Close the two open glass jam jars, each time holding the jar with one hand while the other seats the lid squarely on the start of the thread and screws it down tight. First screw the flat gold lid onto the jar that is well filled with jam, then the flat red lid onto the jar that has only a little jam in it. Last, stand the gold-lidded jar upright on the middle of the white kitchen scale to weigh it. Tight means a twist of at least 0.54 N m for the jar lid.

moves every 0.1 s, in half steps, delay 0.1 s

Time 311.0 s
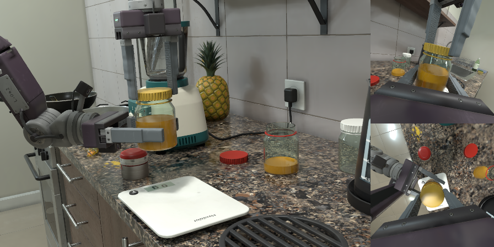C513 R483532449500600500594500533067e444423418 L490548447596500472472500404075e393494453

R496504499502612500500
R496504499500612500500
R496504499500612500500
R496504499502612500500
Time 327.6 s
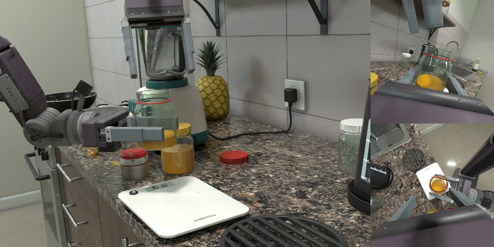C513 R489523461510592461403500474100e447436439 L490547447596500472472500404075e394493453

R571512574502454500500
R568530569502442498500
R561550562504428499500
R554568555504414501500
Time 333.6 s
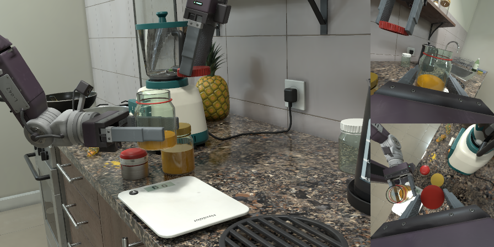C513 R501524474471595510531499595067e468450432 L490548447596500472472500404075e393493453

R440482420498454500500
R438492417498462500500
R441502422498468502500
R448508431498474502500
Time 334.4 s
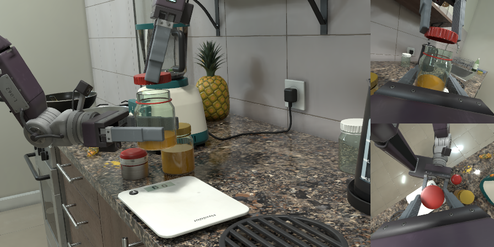C513 R482525449470595496486500599067e455430421 L490548447596500472472500404075e393493453

R496508497
hold
hold
hold
R498500500
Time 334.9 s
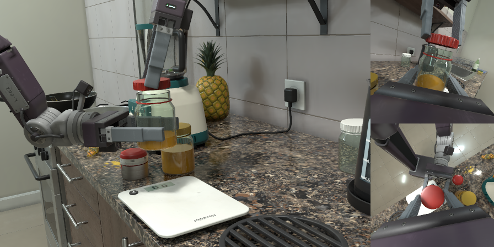C513 R482527449470595496485500599067e455430421 L490548447596500472472500404075e393493453

R498504500
R498510500
R498514500
R498516498
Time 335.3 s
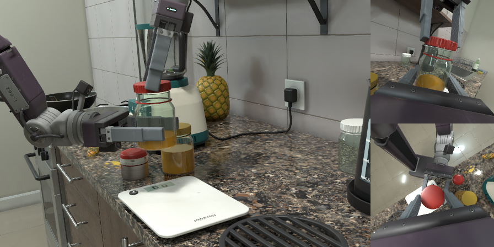C513 R482528449469595496485500599067e456431422 L490547447596500472472500404075e393493453

R498516498
R496512497
R496508499500502500500
R498506500500512498500
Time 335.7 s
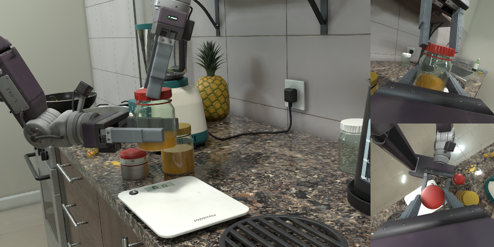C513 R482531449469595496485500599067e457432422 L490548447596500472472500404075e393494453

R498504500500526498500
R498504502500544498500
R496504501500560498500
R498504502500580498500
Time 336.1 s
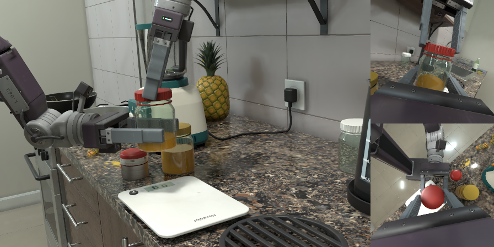C513 R482532449469595503508500600067e457432421 L490548447596500471471499404075e393494453

R497504504500594498500
R499504504500604500500
R499504504500610500500
R502504502500612500500
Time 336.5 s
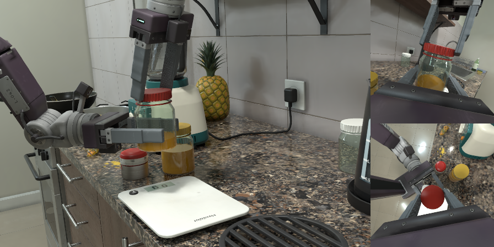C513 R482532450478595522570500572067e453427414 L490548447596500471471500404075e393494453

R502504502500612500500
R502502500500612500500
R502502500500610500500
R502504498502602500500
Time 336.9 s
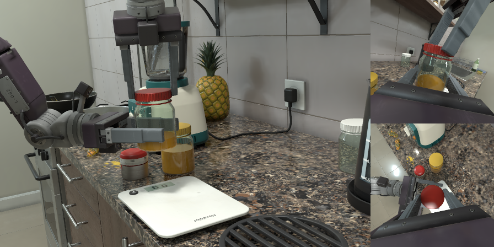C513 R483532450501595531600500499067e444421410 L490548447596500471471500404075e393494453

R502504498502594500500
R502502498500584500500
R502502500500570500500
R500502500502562500500
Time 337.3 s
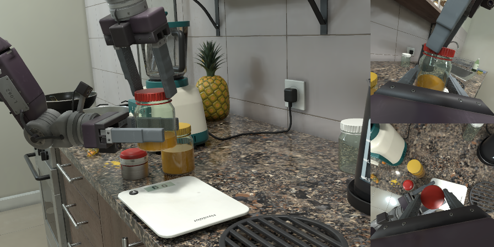C513 R484532449519595524579499439067e437418409 L490548446596500472472500404075e393494453

R498502500502560500500
R498504498500560500500
R498504498500564500500
R498502498502566500500
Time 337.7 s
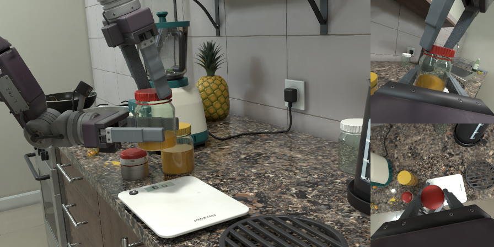C513 R484532449527595514547500412067e435418412 L490548447596500472472500404075e393494453

R498502498502572498500
R499502496502588500500
R497502495502604500500
R497502495502612498500
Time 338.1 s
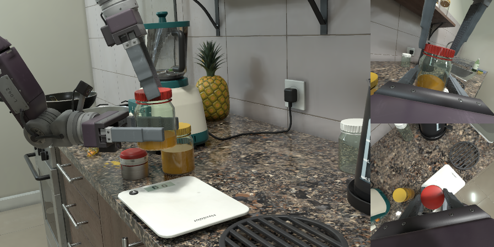C513 R484531449530595497490500400067e435419417 L490548447596500472472500404075e393494453

R495502495500610498500
R495502495502604498500
R495502495502594498500
R495502495502582498500
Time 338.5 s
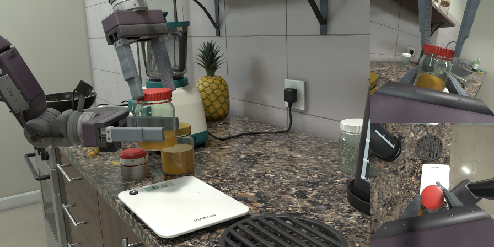C513 R484532448520595476424499435067e439424426 L490548447596500472472500404075e393494453

R494502497502570498500
R494502499502558498500
R494500499500546498500
R496500499500538498500
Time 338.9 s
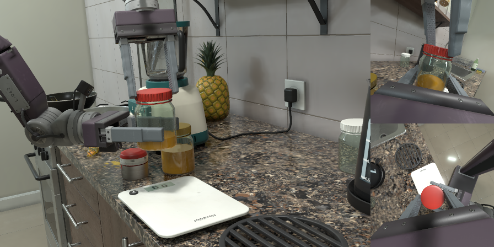C513 R484532448507595470403499475067e445428429 L490548447595500470470500405075e393494453

R496500499502528498500
R496502499502518498500
hold
hold
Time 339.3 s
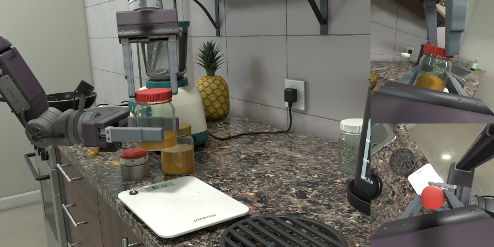C513 R483532447503595469401499488067e446430430 L490548446595500469469500405075e393494453

R498500500 L498494502500494500535
hold
hold
hold
hold
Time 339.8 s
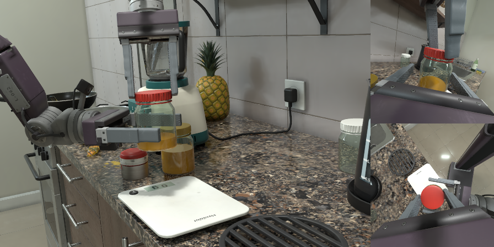C513 R483532448502595469400499491067e447430430 L490547447596500471471500404110e393493453

hold
hold
hold
hold
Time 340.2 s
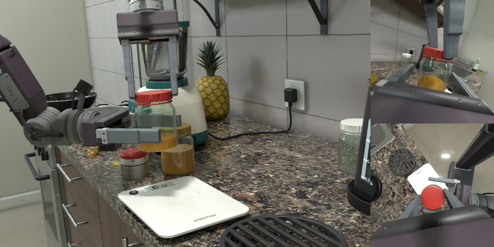C513 R483532448503595469400500491067e447430430 L490547447596500472472500404110e394493453

L496500497
hold
hold
L496498499
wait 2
R505496497 L490498500
R517496493 L481498503
